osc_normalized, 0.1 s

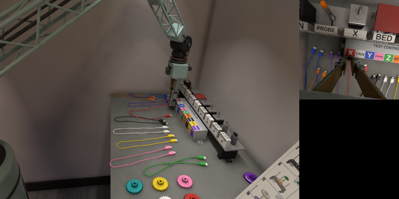R 926 -150 50, -1 0 -100, -72 -70 0, 15. Base. Camera -18 -588 573, 75 48 -45, 56 -82 8

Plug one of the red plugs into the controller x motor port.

[-0.026, 0.024, -0.006, 0.000, 0.000, 0.000, 1.00, 0.000, 0.000, 0.000]
